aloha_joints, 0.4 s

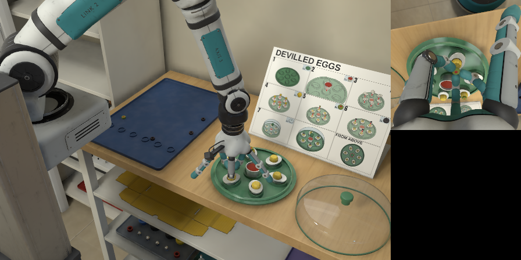R joints 42 48 113 0 19 -69, 402 -305 53, 0 0 -100, 89 46 0, 13, tips 0 -14 132, 106 -34 136, 10 12 132, -9 12 132, -106 -34 135. Torso joints 863. Base. Camera -402 -757 867, 66 47 -58, 56 -83 -4
[0.729, 0.845, 1.968, 0.000, 0.330, -1.206, 0.09, 0.000, -0.014, 0.132, 0.106, -0.034, 0.136, 0.010, 0.012, 0.132, -0.009, 0.012, 0.132, -0.106, -0.034, 0.135, 0.863, 0.000, 0.000, 0.000]

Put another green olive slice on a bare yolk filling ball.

[0.727, 0.853, 1.966, 0.000, 0.324, -1.204, 0.08, 0.000, -0.014, 0.132, 0.109, -0.035, 0.133, 0.009, 0.011, 0.132, -0.009, 0.011, 0.132, -0.106, -0.034, 0.135, 0.863, 0.000, 0.000, 0.000]
